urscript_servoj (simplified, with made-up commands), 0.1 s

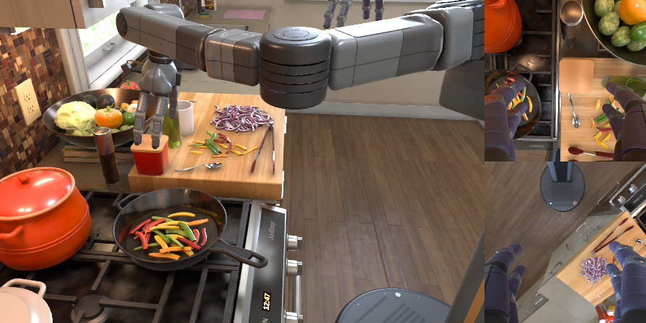R joints 112 32 -82 120 117 -97 1, 451 26 419, 0 0 -100, 0 100 0, 151, tips 22 -87 176, 22 87 176, -22 87 176, -22 -87 176. L joints 76 84 -77 81 -98 82 -48, 593 607 212, 12 13 -98, 71 -70 0, 144, tips 22 82 176, 22 -81 176, -22 -81 176, -22 81 176. Torso joints 796. Camera -280 1010 687, 66 -52 -53, -62 -78 -1
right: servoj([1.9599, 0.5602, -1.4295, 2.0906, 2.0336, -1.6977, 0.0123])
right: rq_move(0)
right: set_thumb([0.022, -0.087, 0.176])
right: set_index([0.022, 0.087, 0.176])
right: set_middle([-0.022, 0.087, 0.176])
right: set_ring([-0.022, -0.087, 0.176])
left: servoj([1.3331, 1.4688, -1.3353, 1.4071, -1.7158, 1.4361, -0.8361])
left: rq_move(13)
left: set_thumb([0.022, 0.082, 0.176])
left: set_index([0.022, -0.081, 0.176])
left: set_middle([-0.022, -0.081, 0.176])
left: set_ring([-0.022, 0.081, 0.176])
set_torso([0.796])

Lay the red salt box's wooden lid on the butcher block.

right: servoj([1.9603, 0.5606, -1.4290, 2.0916, 2.0342, -1.6977, 0.0132])
left: servoj([1.3252, 1.4273, -1.3364, 1.3395, -1.6939, 1.4434, -0.8735])
left: rq_move(41)
left: set_thumb([0.022, 0.072, 0.176])
left: set_index([0.022, -0.071, 0.176])
left: set_middle([-0.022, -0.071, 0.176])
left: set_ring([-0.022, 0.070, 0.176])
